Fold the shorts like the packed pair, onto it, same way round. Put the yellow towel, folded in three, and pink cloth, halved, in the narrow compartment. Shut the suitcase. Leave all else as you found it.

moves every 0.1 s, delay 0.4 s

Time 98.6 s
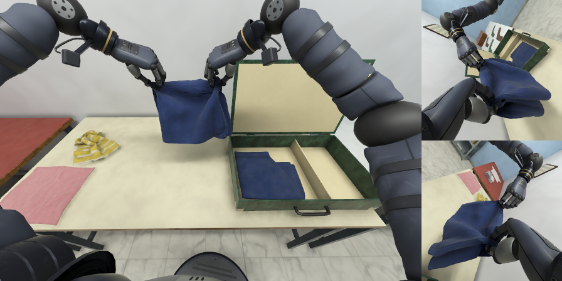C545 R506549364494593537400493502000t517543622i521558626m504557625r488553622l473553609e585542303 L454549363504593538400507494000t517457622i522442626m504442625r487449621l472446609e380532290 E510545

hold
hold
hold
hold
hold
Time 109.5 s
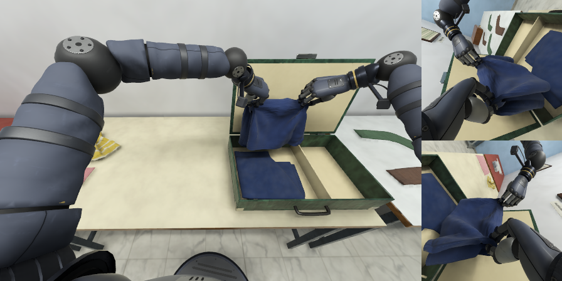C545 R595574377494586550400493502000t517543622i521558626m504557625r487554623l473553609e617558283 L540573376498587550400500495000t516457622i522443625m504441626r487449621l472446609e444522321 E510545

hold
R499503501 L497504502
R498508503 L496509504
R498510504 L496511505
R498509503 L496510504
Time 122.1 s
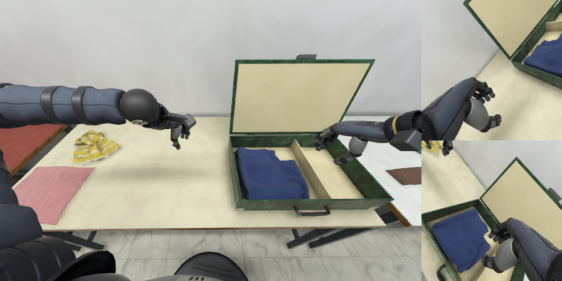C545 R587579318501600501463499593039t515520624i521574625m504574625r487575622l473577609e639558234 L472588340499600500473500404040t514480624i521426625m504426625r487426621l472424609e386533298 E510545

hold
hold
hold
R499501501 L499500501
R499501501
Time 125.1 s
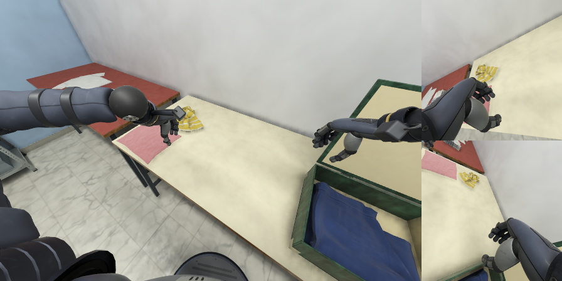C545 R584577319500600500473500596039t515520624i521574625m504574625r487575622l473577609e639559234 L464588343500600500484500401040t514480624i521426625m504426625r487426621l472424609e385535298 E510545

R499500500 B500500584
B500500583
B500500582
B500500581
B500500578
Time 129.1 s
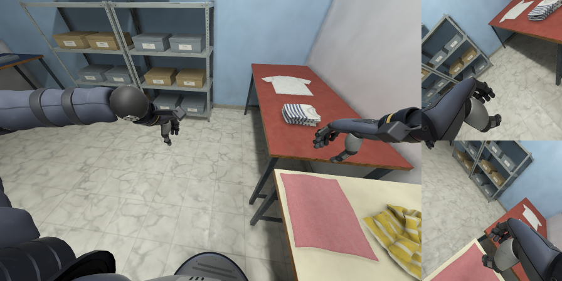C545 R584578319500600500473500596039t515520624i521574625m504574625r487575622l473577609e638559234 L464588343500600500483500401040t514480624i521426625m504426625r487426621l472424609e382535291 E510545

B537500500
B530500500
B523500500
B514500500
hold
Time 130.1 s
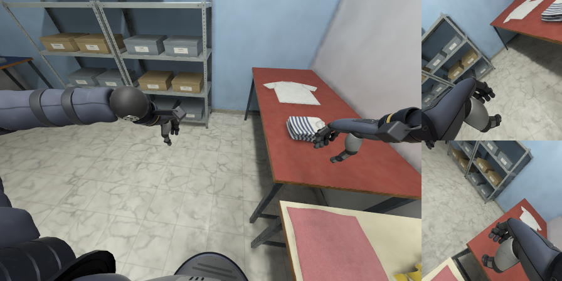C545 R584578318500600500473500596039t515520624i521574625m504574625r487575622l473577609e638559237 L464588343500600500483500401040t514480624i521426625m504426625r487426621l472424609e382535294 E510545

L501499499 B500500463
L501499499 B500500457
B500500452
B500500446
B500500441
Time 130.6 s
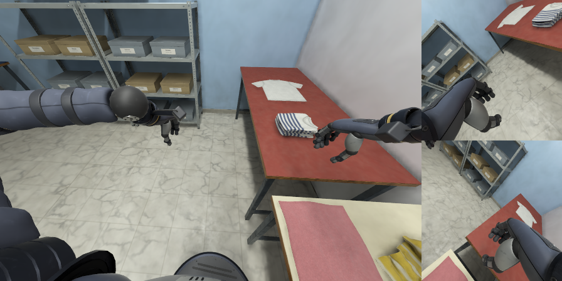C545 R584578318500600500473500596039t515520624i521574625m504574625r487575622l473577609e639559237 L464588343500600500483500401040t514480624i521426625m504426625r487426621l472424609e382535294 E510545

R501500499 B500500437
L501499499 B500500433
B500500428
B500500425
B500500422
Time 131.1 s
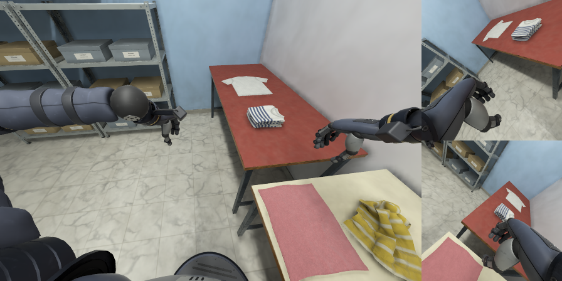C545 R585578318500600500473500596039t515520624i521574625m504574625r487575622l473577609e638559240 L465588344500600500483500401040t514480624i521426625m504426625r487426621l472424609e381535292 E510545

B500500420
B500500418
B500500417
B500500416
B500500416
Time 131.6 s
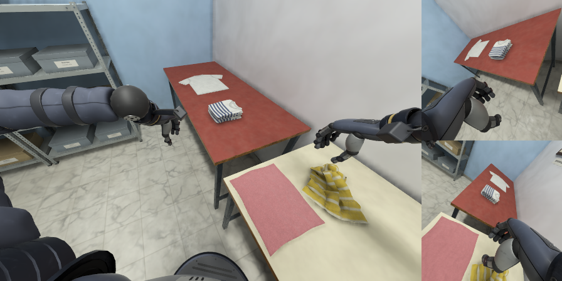C545 R585578318500600500473500596039t515520624i521574625m504574625r487575622l473577609e638559241 L465588344500600500483500401040t514480624i521426625m504426625r487426621l472424609e380535291 E510545

B500500417
B500500418
L500500500 B500500419
B500500421
B500500424
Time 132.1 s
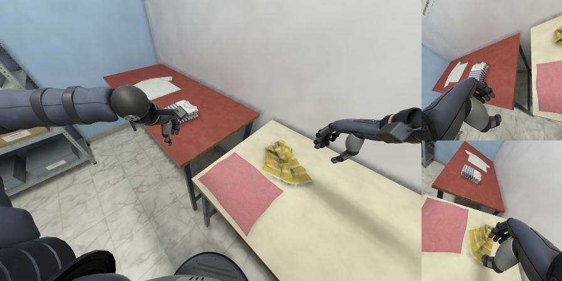C545 R585578318500600500473500596039t515520624i521574625m504574625r487575622l473577609e638559241 L465587344500600500483500401040t514480624i521426625m504426625r487426621l472424609e380535291 E510545

L500500499 B500500428
B500500431
B500500435
B500500440
B500500445
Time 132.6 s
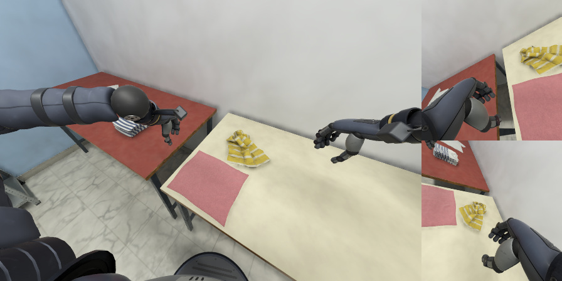C545 R585578318500600500473500596039t515520624i521574625m504574625r487575622l473577609e638559241 L465588344500600500483500401040t514480624i521426625m504426625r487426621l472424609e381535292 E510545

L499500500 B500500451
R499500500 B500500456
B500500462
L499500500 B500500469
R499499500 B500500476
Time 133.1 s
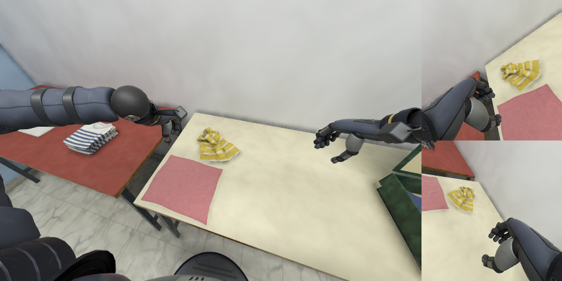C545 R585578318500600500473500596039t515520624i521574625m504574625r487575622l473577609e638559239 L465588344500600500483500401040t514480624i521426625m504426625r487426621l472424609e381535293 E510545

B500500482
B500500488
R499500501 L498500499
hold
hold
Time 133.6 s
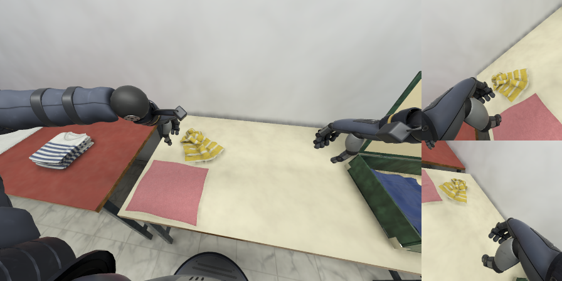C545 R584577318500600500473500596039t515520624i521574625m504574625r487575622l473577609e638559238 L465588344500600500483500401040t514480624i521426625m504426625r487426621l472424609e382535294 E510545

hold
hold
hold
R494504505500498500500 L500503502500503500500
R488508511501496499500 L500507504500507500500
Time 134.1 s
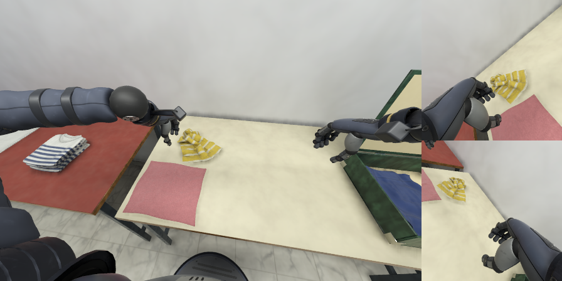C545 R584577319500600500473500596039t515520624i521574625m504574625r487575622l473577609e639559238 L464588343500600500483500401040t514480624i521426625m504426625r487426621l472424609e382535295 E510545

R484511515501495499500 L500510506501508500500
R482511516501494499500 L500511506501508500500
R481512518501495499500 L500511506500508501500
R479514519501495499500 L500511506500508501500
R477515520501495499500 L501511508501508500500
R476515522501495499500 L500513508501508500500
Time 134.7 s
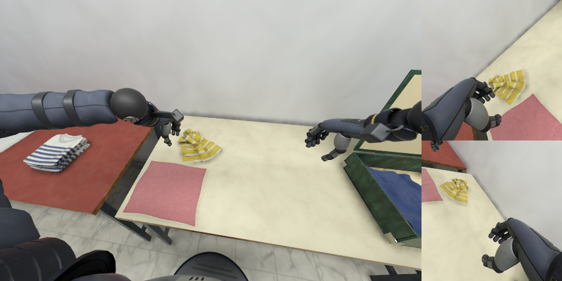C545 R581580322501600501469499595039t515520624i521574625m504574625r487575622l473577609e637561243 L464590345500600500477500403040t514480624i521426625m504426625r487426621l472424609e381537294 E510545

R475515523501495499500 L500514508500508500500
R474516524501495499500 L500514509500508500500
R473517524501495499500 L501514509501509500500
R473518525501495499500 L501515509501508500500
R472518525501495499500 L500515509500508500500
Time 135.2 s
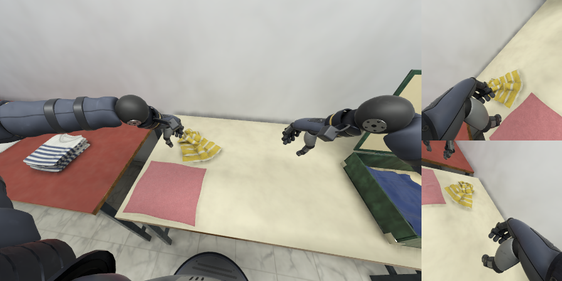C545 R569587332502600502460499592039t515520624i521574625m504574625r487575622l473577609e632568258 L465596348499600502462501407040t514480624i521426625m504426625r487425621l472424609e381541294 E510545

R472518526501495499500 L500515509500508500500
R472518526501495499500 L501516509501508500500e503501504
R472519525501495499500e477506523 L501517509501508500500
R473519525502495500500 L501515510501508500500
R473519524502495500500 L500516509500508500500
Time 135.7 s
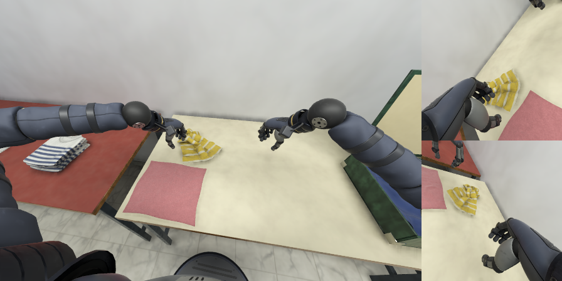C545 R553598347504600504450499587039t515520624i521574625m504574625r487575622l473577609e621575274 L465605354499600502447501415040t514480624i521426625m504426625r487425621l472424609e381544296 E510545

R473519523501495499500 L500516508500508500500
R474519523501495499500 L501516508501508500500
R476519522501495499500 L501516508501508500500
R478519521501495499500 L500516507501508501500
R479518519502495499500 L500515507501508501500
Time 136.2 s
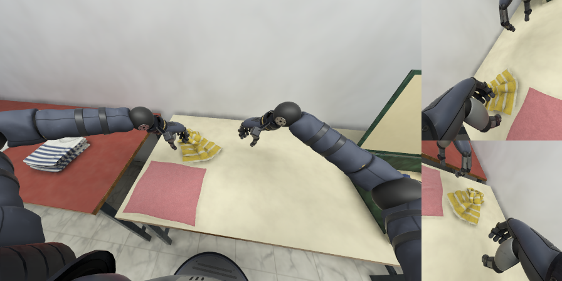C545 R539607360505600506443498582039t515520624i521574625m504574625r487575622l473577609e607579287 L465613359499600503435502424040t514480624i521426625m504426625r487425621l472424609e383545298 E510545

R479518518502495500500 L501516506500508500500
R481518516501495500500 L500515505500508500500
R484518514501495499500 L500514504501508500500
R486517512501495499500 L501514504501508500500
R488516510501495499500 L501514503500508500500
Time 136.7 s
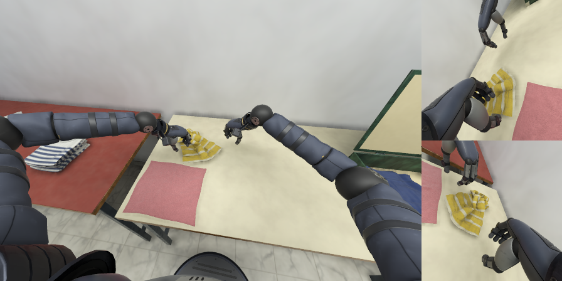C545 R525619373507600508434499575039t515520624i521574625m504574625r487575622l473577609e593582295 L465623363498600505423502436040t514480624i521426625m504426625r487425621l472424609e386548302 E510545

R490516508501496499500 L500514502500505500500
R491517507501498500500 L500514502500503500500
R492517506501498500500 L501514502e505503505
R493518505501498500500e489503501 L500514502501501500500
R494517505501498500500 L500514501501502500500
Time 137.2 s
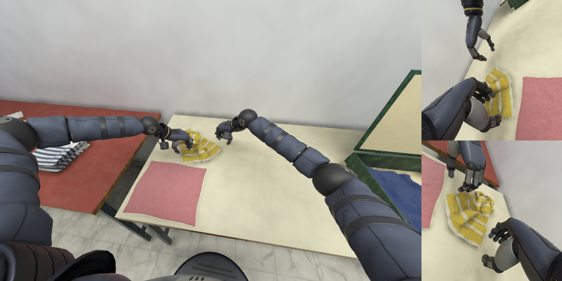C545 R516628380507599509427499568039t515520624i521574625m504574625r487575622l473577609e581585299 L466631366499600505414502448040t514480624i521426625m504426625r487425621l472424609e389553305 E510545

R494515505 L500513500
R495514503501499500500 L500512500500502500500
R496510503501498500500 L500508501
R499506502501499500500 L500504501
L500501500
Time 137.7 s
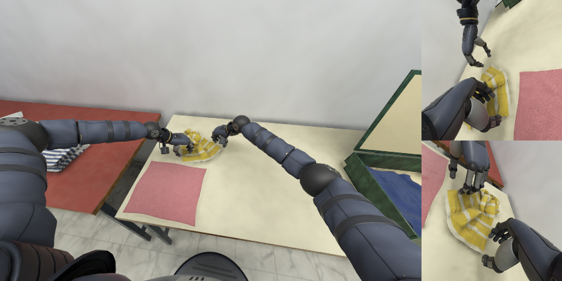C545 R511638384507599511424498565039t515520624i521574625m504574625r487575622l473577609e574587300 L466639367499600506412502452040t514480624i521426625m504426625r487425621l472424609e391555307 E510545

R500500499 L500500499
hold
hold
hold
R501499500 L501500500
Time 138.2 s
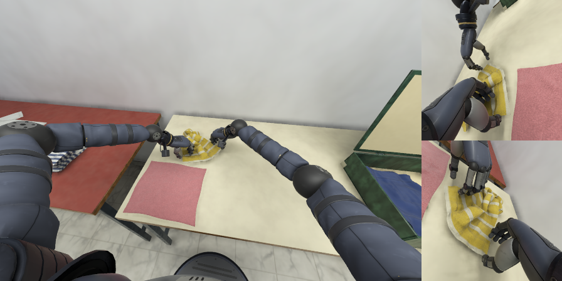C545 R510643385507599512423497564039t515520624i521574625m504574625r487575622l473577609e570588300 L466643367499600506411502454040t514480624i521426625m504426625r487425621l472424609e392558307 E510545

R502499500
hold
hold
hold
R500503500 L500503500
R500507500 L500506500
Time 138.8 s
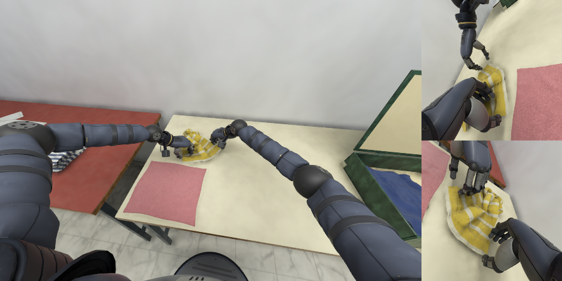C545 R510643385507599512423497564039t515520624i521574625m504574625r487575622l473577609e570588300 L466643367499600506411502454040t514480624i521426625m504426625r487425621l472424609e392558308 E510545

R499510501 L500509501
R499510501 L500510501
R500509501 L500510501
R500508500 L500508500
R500507500 L500506500
R500505500 L500505500
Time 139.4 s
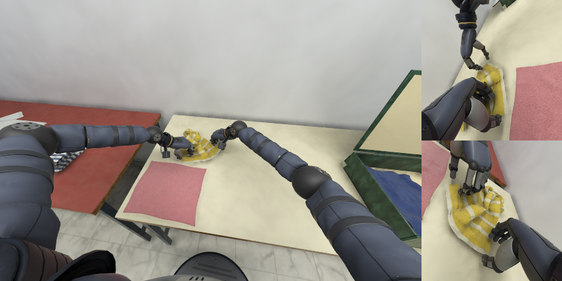C545 R510645385507599512423497564039t515520624i521574625m504574625r487575622l473577609e569589300 L466645367499600506411502454040t514480624i521426625m504426625r487425621l472424609e393559308 E510545

R500503500 L500504500
R500503500 Lt501500500
Rt500499500 L500503500
hold
Lt501500500
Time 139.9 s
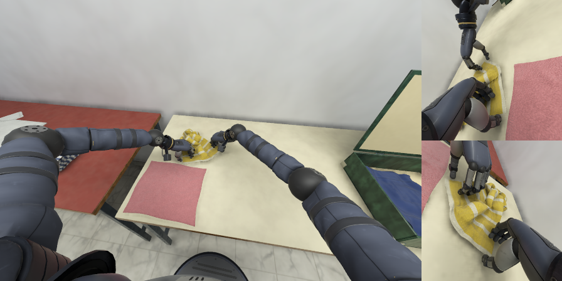C545 R510649386507599512423497564039t515520624i521574625m504574625r487575622l473577609e567591299 L466649368499600506411502454040t514480624i521426625m504426625r487425621l472424609e394562309 E510545

Rt500499501
Rt500502500m500499500r500498500l500498500 Lt501498500r500505500l500505500
Rt501510499i500496500m500497500 Lt501491499i500504500m500502500
Rt502519496i500491499m500495499 Lt502482497i500508499m500505499
Rt502522494i500489498m500494498 Lt502477495i500511498m500506499r500502500
Rt501512497i500492499m500495499r500493500l500493500 L500502500t501485497m500506499r500503500l501503500
Rt499487503i500504501m500501501r500498500l500498500 Lt500500501i500503500r500505500l500505500
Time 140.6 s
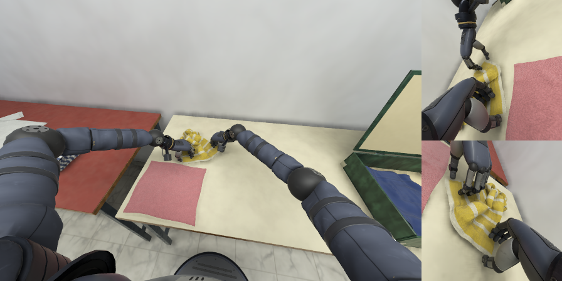C545 R510650386507599512423497564040t515520624i521574625m504574625r487575622l473577609e567591300 L466650368499600506411502453040t515481624i521426625m504426625r487426621l472425609e394562309 E510545

Lt499507502i500499501m500502500r500505500l500506500
Rt499489503i500506502m500502501r500498500l500498500 Lt499507502m500501501r500504500
Rr500496500 Lt499506502m500500501r500501500l500501500
Rt500503500i500499500m500498500r500495500l500495500 Lt500506502i500497501m500499501r500497500l500497500
Rt501509498i500496499m500496499r500496500l500496500 Lt500508501i500496501m500498500r500495500l500495500
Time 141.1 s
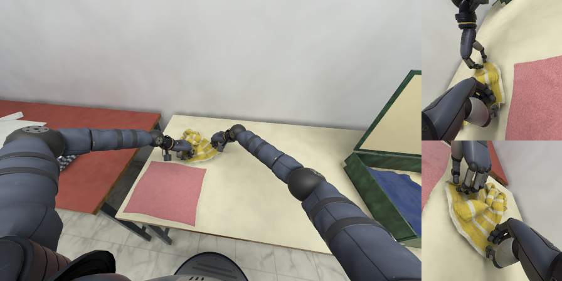C545 R510650386507599513423497564014t516537621i521564624m504567624r487569622l473571609e567591299 L466650368499600506411502454011t516461621i521436623m504433624r487433621l472431609e394562309 E510545

Rt501514497i500493499m500495499 Lt500506501i500499501m501500500r500498500l500497500
Rt501516495i500491497m500495498r500498500l500498500 Lt500505501m500501500
Rt501514496i500491498m500495499r500498500l500498500 Lt500501501i500502500m500503500r500503500l500502500
Rt501509497i500493498m500495499r500497500l500497500 Lt500493499i500503499r500505500l500505500
Rt499483506i500506503m500501502r500502500l500501500 Lt501483496i500508498m500504499l501505500
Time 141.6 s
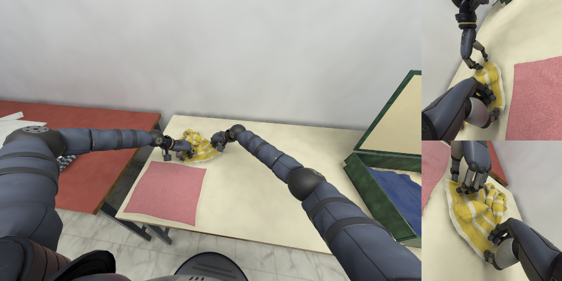C545 R510650386507599513423497564021t515532623i521567625m504568625r487565622l473568609e567591300 L466650368499600506411502454020t515469623i521434625m504433625r487434621l472432609e394562309 E510545

Ri500507503m500503502 Lt502477492i500511497m500505498r500504500l501504500
Rt499487505i500505503m500501502r500501500l500501500 Lt502482493m500505498l500503500
Rt499494502l500499500 Lt501490496i499507498m500504499r500503500l500503500
Rt499498501i500499501m500497500r500496500l500497500
Rt500506498i500497499m500498499r500493500l500493500 Lt501491497i499508498m500503500r500502500l500502500
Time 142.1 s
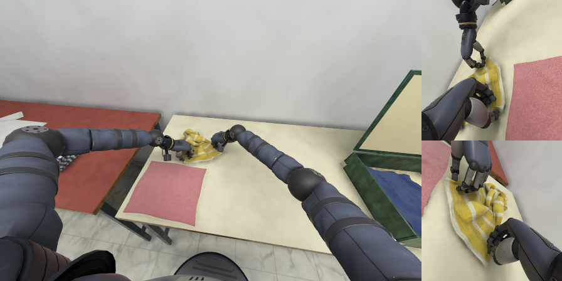C545 R510650386507599513423497564000t516545620i521558623m504561624r487562622l473564609e567591300 L466650368499600506411502454014t515465623i521437624m504436625r487437621l472435609e394562309 E510545

Rt501514495i500493497m500496498r500493500 Lt502490496i500509497m500503499r500502500l500502500
Rt502521493i500489496m501495498l500495500 Lt502489496i500510497m500504499r500502500l500503500
Rt502518493i500490496m501495498 Lr500502500
Lt502489495i499511496r500502500l500502500
Rt502511495i499491497m500497499r500499500l500499500 Lt502488494i499512496m501503499r500502500l500502500
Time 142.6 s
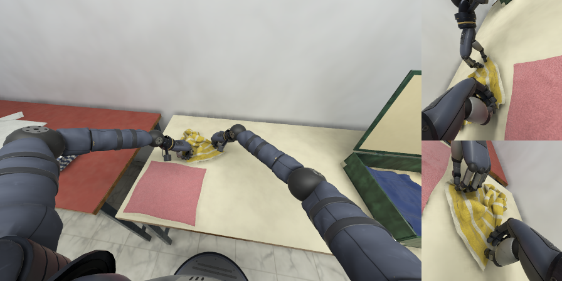C545 R510650386507599513423497564012t515535624i521561626m504561625r487561622l473563610e567591300 L466650368499600506411502454000t516454620i520441624m504442623r487441621l472439609e394562309 E510545

Rt500489505i500502502m499501502r500501500l500501500
Ri500500502m499500503 Lt502488495
Rt500495502i500502500m500502501r500499500l500499500 Lm500503499r500501500
Rt501511496i500496498m500497499r500496500l500496500 Lt502487494
Rt502521491i500491496m501494497 Li500513496m500504499l500501500
Rt503521490i499489496 Lr500501500
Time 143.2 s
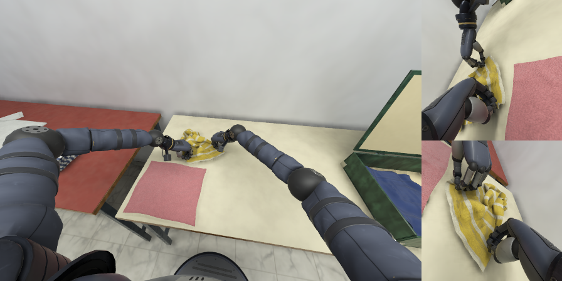C545 R510650386507599513423497564000t515547621i521556624m504556624r487556622l473558610e567591300 L466650368499600506411502454000t516454620i521441625m504444623r487445621l472443609e394562309 E510545

Rt503518492m500496498r500499500 Lt502486494
Rt503516492 Li499513495m500504499r500501500l500501500
Rt501496503i501499501m500498501r500495500l500494500 Lr500501500
Ri501499501 Lt501485493r500501500
Ri501498501m500497501r500495500 Li499514495m500504498r500501500l500501500
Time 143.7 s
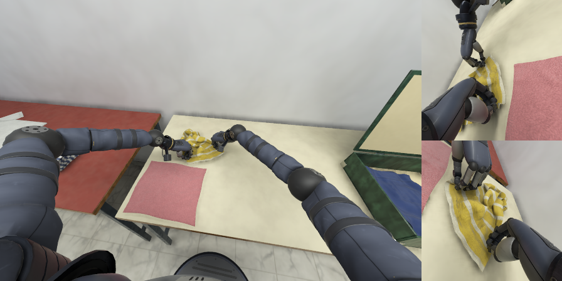C545 R510650386507599512423497564000t515548621i521555624m505554624r487553622l473555610e567591300 L466650368500600506411502454000t516454621i521442625m504445624r487446621l472444609e394562309 E510545

Rt500502501i500496500m500496500
Ri500496500m500495500 Lt502484493
Ri500495500m500495500
Ri500494499 Lr500501500
Rt501505499m500498499
Rt502515495i499492497m501495497
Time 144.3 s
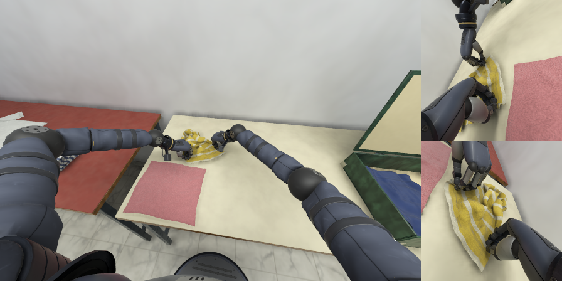C545 R510650386507599513423497564000t515544625i521554625m504552626r487547622l473549610e567591300 L466650368500600506411502454000t516454621i521442625m504445624r487447621l472446609e394562309 E510545

Rt502520493i498490496m501494496 Lm500505498
R501499499t502513495i499494497m500497497r500503500l499503500
R501495500t501504498i499496498m500500498r500504500l499504500
R501492501t501490500i500505499m500508499r500510500l500511500 Ll500501500
R500491500t501496500i500499500m500502500r500504500l500504500
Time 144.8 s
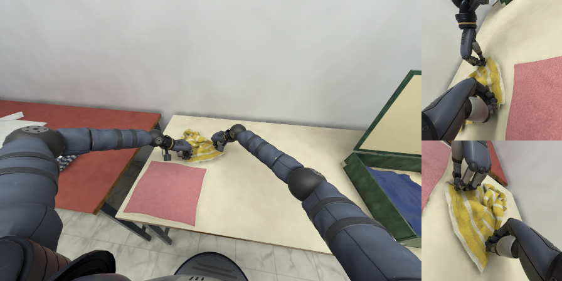C545 R510649386507599513423497564000t514544625i522552626m504549626r487547622l473549610e567591300 L466650368500600506411502454000t516454621i522442625m504445624r487448621l472446609e394562309 E510545

R502494499499503501500t500489500i500507500m500509500r500510500l500508500
R503497498498505503500t500496500i500502500m500503500r500504500l500503500
R504499496498506503500t500490500i500510500m500510500r500509500l500508500
R505500494498507503500t500498499i500502499m500502500r500502500l500503500
R506500493498507503500t500491499i500509499m500509500r500509500l500508500
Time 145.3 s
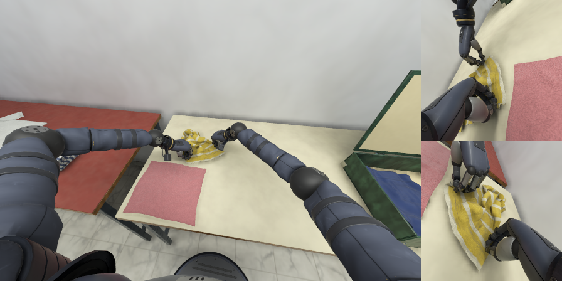C545 R510647386507599512423497564000t515540625i521555626m504554625r487554622l472557609e569590300 L466650368500600506411502454000t516454621i522442625m504446624r487448621l472446609e394562309 E510545

R506500492498507503500t500497500i500502500m500502500r500502500l500503500
R506500493498507503500t500491500i500509500m500509500r500509500l500509500
R505501494498506504500t500496500i500504500m500504500r500504500l500505500
R504501495498506504500t500491500i500508500m500508500r500509500l500509500
R503500497498506503500t500494500
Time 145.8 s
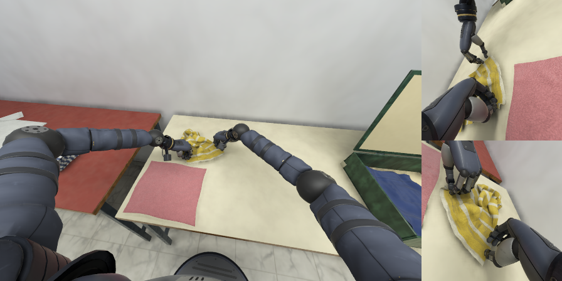C545 R512646383503600508431496573015t515532624i521562625m504562625r487563622l472564610e574592298 L466650368500600506411502454000t516454621i522442625m504446624r487448621l472447609e394562309 E510545

R502502499498505501500m500504500
R500505500
R499508500e500500500
R500509500
R501508501500501500500
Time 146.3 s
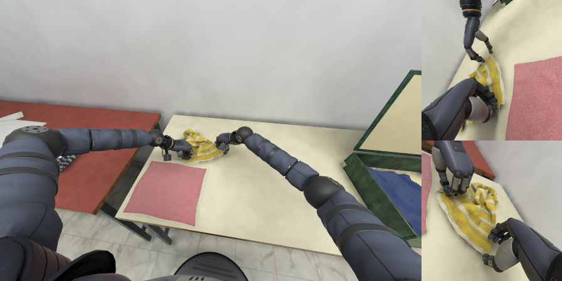C545 R515646380497600505441494581037t515521624i521573625m504573625r487574622l472576610e579594295 L466650368500600506411502454000t516454621i522442625m504446624r487448621l472447609e394562309 E510545

R500507500
hold
Rr500498500l500498500
R500503500501500500500t501505500i500497500m500499500
Rt501511498i499494499m500497499r500496500l500497500
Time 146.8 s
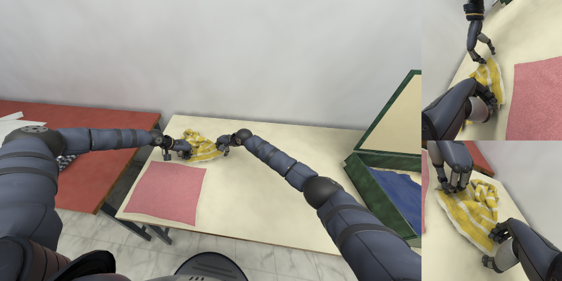C545 R515649379497600504443495582040t515519624i521574625m504574625r487575622l472577610e578595295 L466649368500600506411502454000t516454621i522442625m504446624r487448621l472447609e394562309 E510545

R500504501501500501500t502519496i499490498m500495499
Rt502519496i500491498m500494499r500496500l500496500
Rt502516496i500491498m500494499r500494500l500494500
R500501500501500501500t501513496i500492498m500493499r500494500l500493500
Rt501510497i500493498m500494499r500494500l500494500
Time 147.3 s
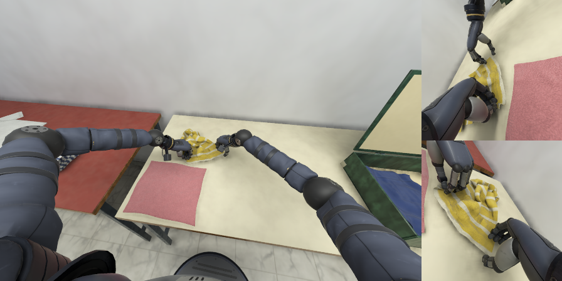C545 R515649380497600505443495582038t514520624i521572625m504574625r487573622l472575610e578595295 L466649368500600506411502454000t516454621i522442625m504446624r487448621l472447609e394562309 E510545

R500500501i500494499m500495499r500495500l500495500
R499500501501500500500m500496500r500496500l500496500
R499500501t500506498i500493499m500497500r500496500l500496500
R500501501501500501500t500507498i499493498m500497500r500496500l500497500
Rt500508497i499492498m500497500l500497500
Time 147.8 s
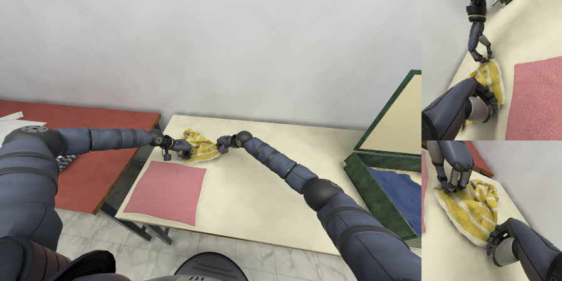C545 R515650380496600506443492582002t517545619i521559623m504564623r487565622l472567610e579596294 L466649368500600506411502454000t516454621i522442625m504446624r487448621l472447609e394562309 E510545

Rt500509497i499491498m500497500r500497500l500497500
Rt501510496i500490497m500497500
R499501501501500501500t501511495i500489496m500497499r500497500l500497500
Rt501512495i500488496m500497499
hold
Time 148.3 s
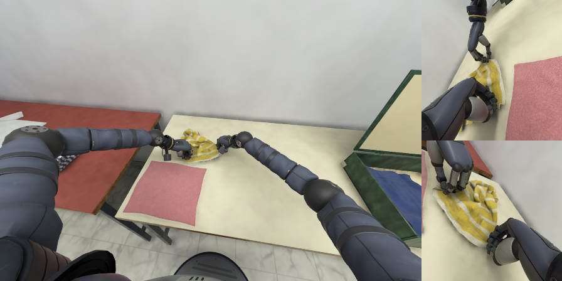C545 R514650380495600508444491582000t517545620i520558624m504558623r487558622l472561610e579596294 L466649368500600506411502454000t516454621i522442625m504446624r487448621l472447609e394562309 E510545

R500501501501500500500r500499500l500499499
Rt501513495i499487496m501497500r500498500l500498500
hold
R500502500500500501500t501514494i499487495
Ri499486495m500496499r500498500l500498500
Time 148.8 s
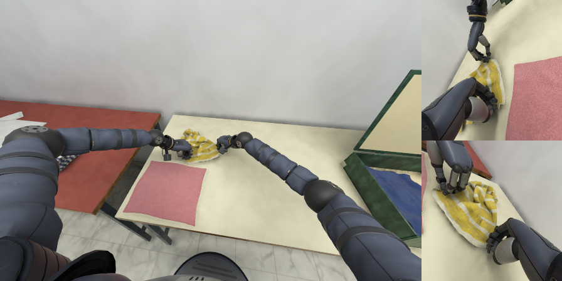C545 R514650380494599509444489582000t517546620i521558625m504555623r487555622l472557610e579597293 L466649368500600506411502454000t516454621i522442625m504446624r487448621l472447609e394562309 E510545

Rt501515493
hold
Ri499485494m500496498
Rt501516493r500499500l500499500
hold
hold
